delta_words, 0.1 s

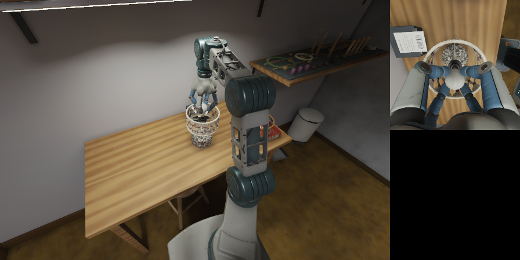R 39 459 615, 0 100 0, -37 0 -93, 38, tips 0 -28 156, 28 0 157, 0 28 157, -29 0 157. Base. Head -18 45. Camera 699, 0 71 71, 100 0 0

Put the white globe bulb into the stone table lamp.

R down 3 near 1 tipaway 0 close 15t500518492i470500484m500469483r530500484
